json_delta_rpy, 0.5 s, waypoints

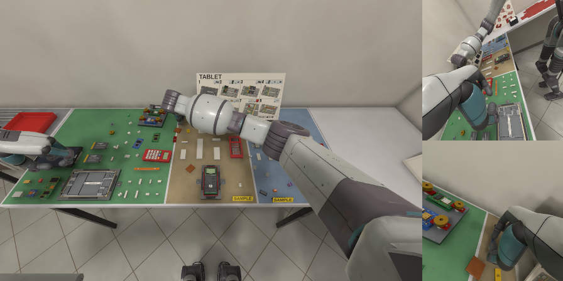R 755 159 24, 0 0 -100, 99 -16 0, 0, tips 24 41 134, 27 69 136, 9 54 84. L 358 476 225, 0 0 -100, -35 94 0, 8, tips 24 -38 133, 26 -79 135, 9 -54 93. Base. Head 0 53. Camera 123 1 666, 60 0 -80, 0 -100 0

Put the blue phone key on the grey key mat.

{"right": {"position": {"x": -93.4, "y": -42.7, "z": 35.6}, "rotation": {"roll": -0.1, "pitch": -0.1, "yaw": 25.5}, "thumb": {"thumb_x": 0.8, "thumb_y": 3.8, "thumb_z": -1.7}, "index": {"index_x": 0.8, "index_y": -4.8, "index_z": -2.4}, "middle": {"middle_x": 0.0, "middle_y": 0.5, "middle_z": -1.6}}, "left": {"position": {"x": -0.6, "y": -1.0, "z": -0.8}, "grip": 0.08, "thumb": {"thumb_x": -0.1, "thumb_y": -0.1, "thumb_z": 0.0}, "index": {"index_x": -0.1, "index_y": -0.1, "index_z": -0.1}, "middle": {"middle_x": 0.0, "middle_y": 0.0, "middle_z": 0.1}}, "base": {"forward": -0.5, "left": -0.1, "turn_left": 0.0}}
